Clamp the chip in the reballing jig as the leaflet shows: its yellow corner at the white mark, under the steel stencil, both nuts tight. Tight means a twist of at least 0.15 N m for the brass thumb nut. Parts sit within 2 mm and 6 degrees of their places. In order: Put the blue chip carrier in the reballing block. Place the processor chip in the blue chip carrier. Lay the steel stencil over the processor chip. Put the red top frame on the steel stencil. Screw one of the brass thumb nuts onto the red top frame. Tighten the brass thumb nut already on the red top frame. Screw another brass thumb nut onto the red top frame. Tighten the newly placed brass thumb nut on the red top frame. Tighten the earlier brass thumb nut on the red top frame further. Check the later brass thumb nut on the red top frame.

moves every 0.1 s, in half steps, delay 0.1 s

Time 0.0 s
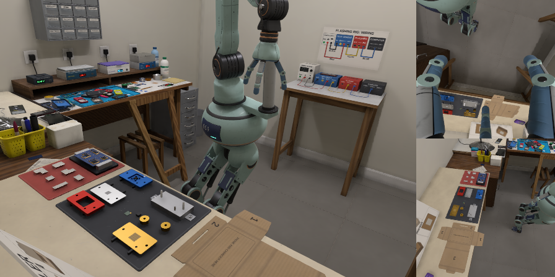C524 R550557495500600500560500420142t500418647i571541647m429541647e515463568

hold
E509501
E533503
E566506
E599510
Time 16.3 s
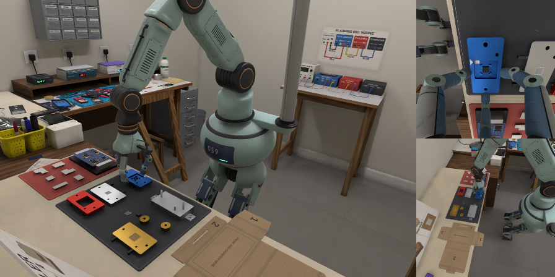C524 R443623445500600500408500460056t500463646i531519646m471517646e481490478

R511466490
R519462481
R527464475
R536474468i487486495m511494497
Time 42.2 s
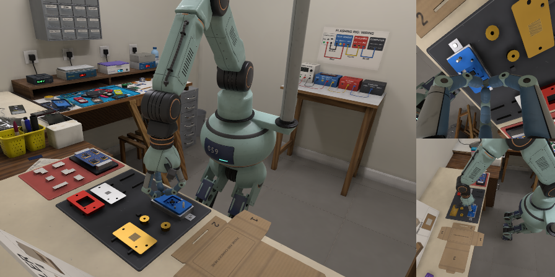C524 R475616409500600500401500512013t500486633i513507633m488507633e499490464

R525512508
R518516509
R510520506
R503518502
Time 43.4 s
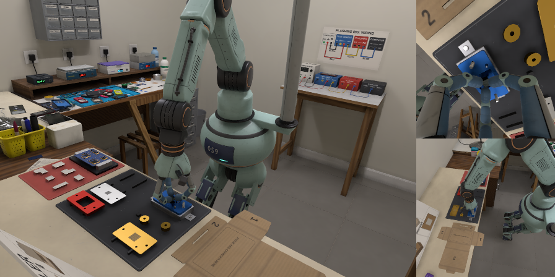C524 R481622411500600500401500513013t500486633i513507633m488507633e500491462

R501506503
R502504501
R502504501
hold
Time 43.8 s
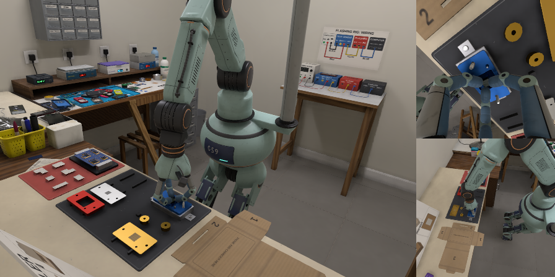C524 R481623411500600500401500514013t500486633i513507633m488507633e500492462

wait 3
R501502498
hold
R500502500
hold
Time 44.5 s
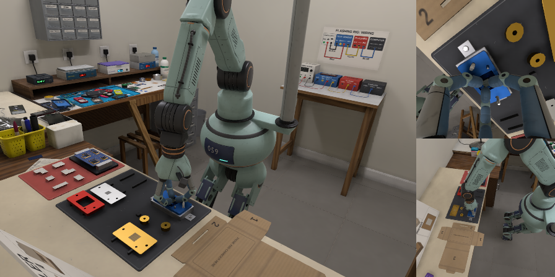C524 R482624411500600500401500514013t500486633i513507633m488507633e500492462

R500502500
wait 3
R500502500i497499498m503499498
Rt500501499
hold
hold
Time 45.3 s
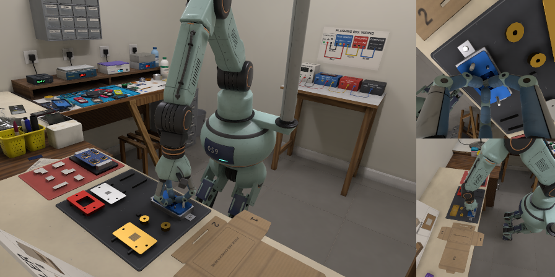C524 R482624411500600500401500514013t500486633i513507633m488507633e500492462

Rt500501500i499499499m501499499
Rt500500501i500500501m500500501
Rt500498500i502501500m498501500
Rt500495500i504502500m496502500
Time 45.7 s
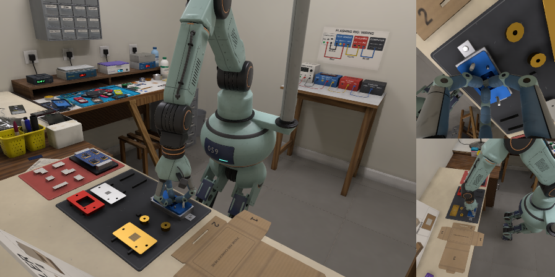C524 R482624411500600500401500514013t500485633i513507633m488507633e500492462

Rt500494500i505503500m495503500
hold
hold
hold
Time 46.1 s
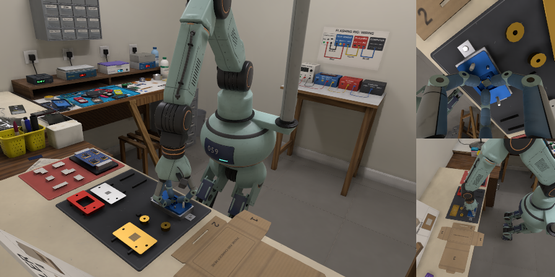C524 R482624411500600500401500514023t500480632i517509633m483510632e500492461

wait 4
R498500499i502501500
R500498500
R500492500
R500486500i499500500
R500484500t500501500
